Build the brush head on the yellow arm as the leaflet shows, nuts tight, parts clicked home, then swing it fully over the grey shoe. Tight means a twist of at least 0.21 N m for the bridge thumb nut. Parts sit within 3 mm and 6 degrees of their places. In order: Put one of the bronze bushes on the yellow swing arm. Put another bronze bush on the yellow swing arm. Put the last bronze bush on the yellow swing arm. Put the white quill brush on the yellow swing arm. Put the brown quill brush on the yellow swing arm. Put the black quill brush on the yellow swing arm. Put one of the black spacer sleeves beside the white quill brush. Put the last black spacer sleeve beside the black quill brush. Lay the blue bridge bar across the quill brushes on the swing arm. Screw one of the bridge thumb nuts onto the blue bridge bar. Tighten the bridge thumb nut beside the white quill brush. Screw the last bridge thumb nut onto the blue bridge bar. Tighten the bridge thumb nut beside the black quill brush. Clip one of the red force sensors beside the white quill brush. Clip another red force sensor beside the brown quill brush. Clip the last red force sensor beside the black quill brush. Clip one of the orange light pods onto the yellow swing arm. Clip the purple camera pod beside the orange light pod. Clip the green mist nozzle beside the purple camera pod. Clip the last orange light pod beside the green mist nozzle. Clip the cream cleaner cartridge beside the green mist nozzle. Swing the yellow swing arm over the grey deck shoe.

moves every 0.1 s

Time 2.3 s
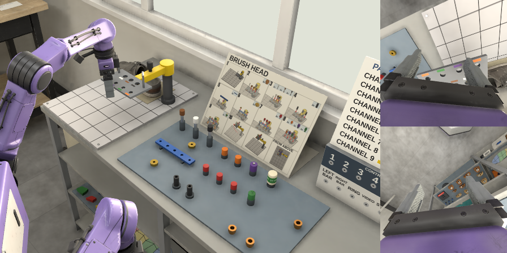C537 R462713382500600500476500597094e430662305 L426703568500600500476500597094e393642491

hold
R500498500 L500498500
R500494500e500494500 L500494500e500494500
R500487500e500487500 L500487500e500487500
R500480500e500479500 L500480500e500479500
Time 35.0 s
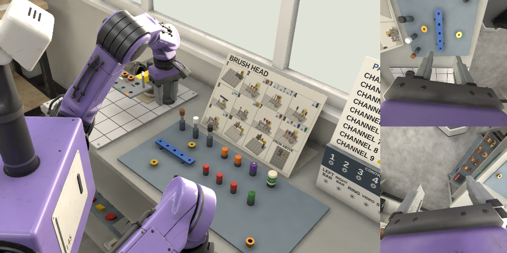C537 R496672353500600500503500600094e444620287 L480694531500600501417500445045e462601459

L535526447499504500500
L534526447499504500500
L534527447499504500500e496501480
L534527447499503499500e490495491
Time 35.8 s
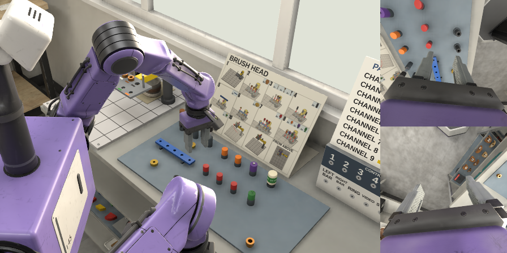C537 R496672353500600500503500600094e444621287 L504712494499600501412500453045e461602448

L536526446499504499500e510506503
L535526446499504499500e513508505
L535526447499504499500e517511504
L535526447499504499500e519514504
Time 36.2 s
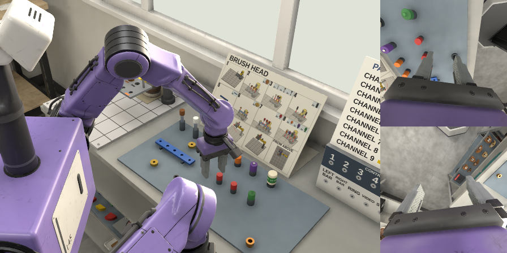C537 R496672353500600500503500600094e444621287 L517721476499600501410500457045e465604449

L535526447499504499500e522518500
L535527446499504499500e523521498
L534526447499504499500e524524497
L532524451499504499500e522524496
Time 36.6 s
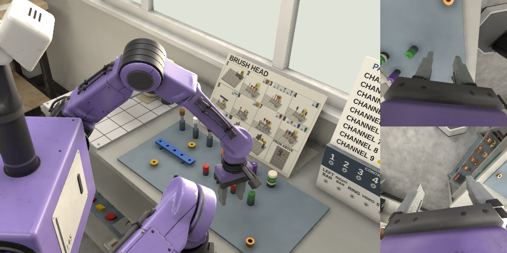C537 R496672353500600500503500600094e444621287 L529730458499600501408500462045e473611448

L528521456499504499500e520523497
L523517465499504499500e516520497
L517513474499504499500e512516497
L510508484e507510497
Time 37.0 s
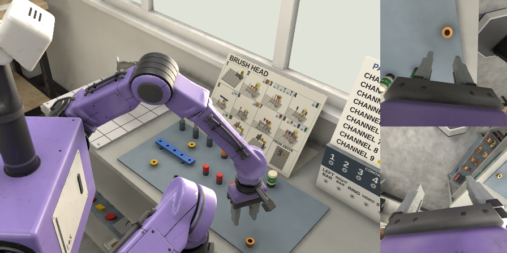C537 R496672353500600500503500600094e444621287 L536736446500600500406500466045e479619446

Le503505499
L501501497500500500500
hold
hold
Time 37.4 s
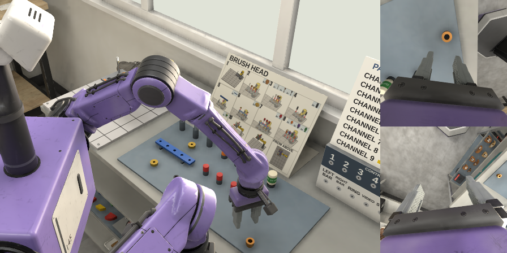C537 R496672353500600500503500600094e444621287 L537736445500600500406500467045e479620446

L503505491e504505501
L506511482e508510501
L509518476e512517501
L509523476e513521498
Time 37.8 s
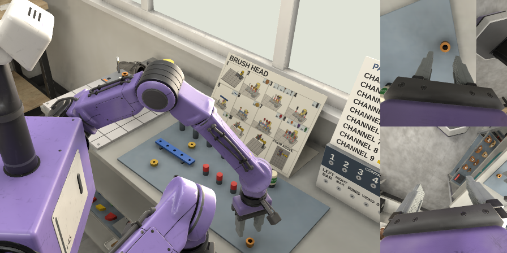C537 R496672353500600500503500600094e444620287 L539741439500600500406500467045e482623446

L506524483
L503520491
L501512497
L500505500
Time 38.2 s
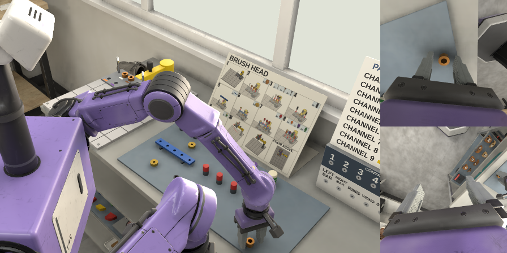C537 R496672353500600500503500600094e444620287 L540747436500600500406500467045e485629445

hold
hold
L500500500
L500500500500500500460
L500500500500500500460
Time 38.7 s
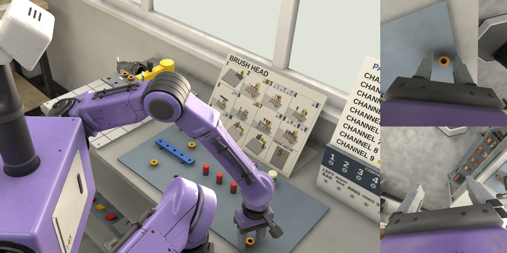C537 R496672353500600500503500600094e444620287 L540747436500600500406500467039e485630445

L500500500500500500461
hold
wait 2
L499492501
L497483504
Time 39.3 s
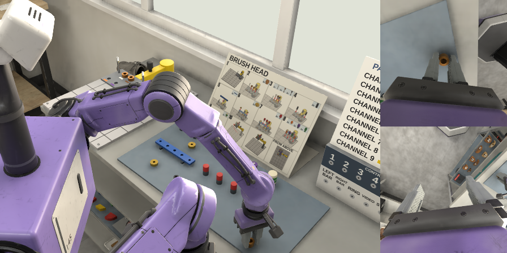C537 R496672353500600500503500600094e444620287 L540747436500600500406500467023e485629445

L490476515500498500500
L483474527500497500500
L475473540500496500500
L470472548500496500500
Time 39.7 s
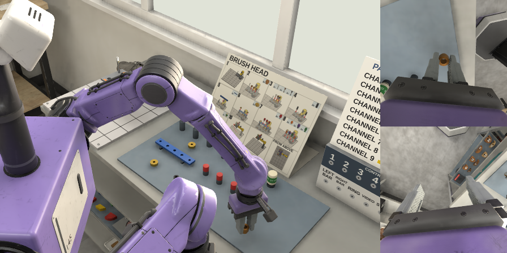C537 R496672353500600500503500600094e444620287 L535738444501600500407501464023e480620449

L467471552500496501500
L466470553500496501500
L466470553500496501500
L466471553500496501500
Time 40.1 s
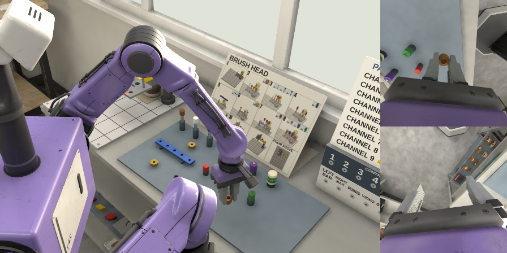C537 R496672353500600500503500600094e444620287 L524728462501600500409501459023e471607459

L466471554500496501500
L466472554501496501500e465477528
L466471554501496501500
L466472553501496501500
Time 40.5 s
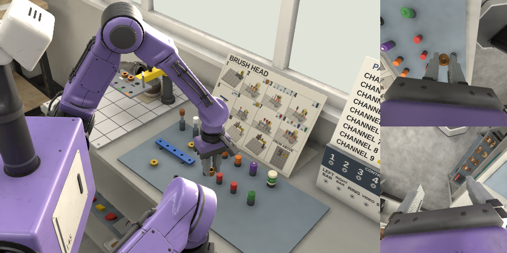C537 R496672353500600500503500600094e444621287 L512718481501600500411500455023e459598469

L466471554500496501500
L466472554500496501500
L465472554501496501500e466489511
L465472554501496501500e475491496
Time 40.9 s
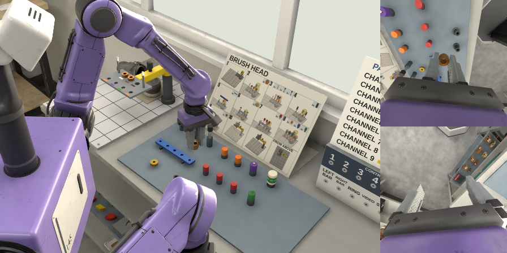C537 R496672353500600500503500600094e444621287 L500708499500600499413500451023e445593476

L466472554501496501500e485493484
L467471554501496500500e493496481
L467471554501496500500e499498485
L466471554501496501500e504500489
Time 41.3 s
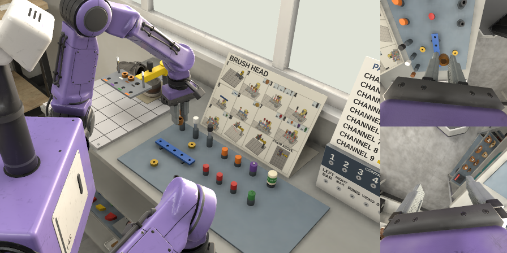C537 R496672353500600500503500600094e444621287 L488698518501600499415500447023e440591472

L466471555501496501500e511502493
L466471555501496501500e516504496
L466471555501496500500e520507502
L466472555501496501500e523509508
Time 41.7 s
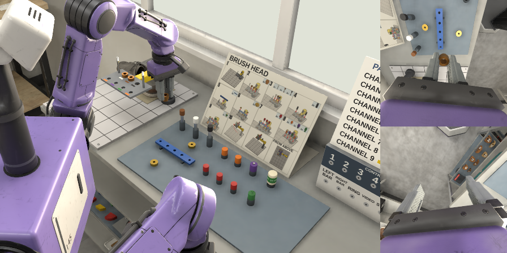C537 R496672353500600500503500600094e444621287 L476688537500600499418500443023e444592471

L465473555501496501500e525511515
L465475556501496501500e526513522
L465478556501497500500e523516529
L465483556500497500500e512515538
